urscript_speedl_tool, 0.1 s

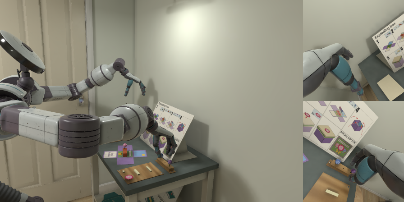R 79 508 1080, 8 100 -5, 89 -5 45, 33, tips 22 31 153, 34 85 155, 9 85 154. L -122 302 1680, 0 100 0, -93 0 -36, 119, tips 22 14 152, 30 -130 154, 6 -130 154. Base. Camera 1400, 0 21 98, 100 -2 0

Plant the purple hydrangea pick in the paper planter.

speedl(in_tool([-0.059, 0.029, 0.007, 0.00, -0.01, -0.07]), a=5) # right
rq_move(184) # right
set_thumb([0.000, 0.000, 0.000]) # right
set_index([0.000, 0.000, 0.000]) # right
set_middle([0.000, 0.000, 0.000]) # right
speedl(in_tool([0.000, 0.000, 0.000, 0.00, 0.00, 0.00]), a=5) # left
rq_move(0) # left
set_thumb([0.000, 0.000, 0.000]) # left
set_index([0.000, 0.000, 0.000]) # left
set_middle([0.000, 0.000, 0.000]) # left
set_base([0.000, 0.000, 0.00])
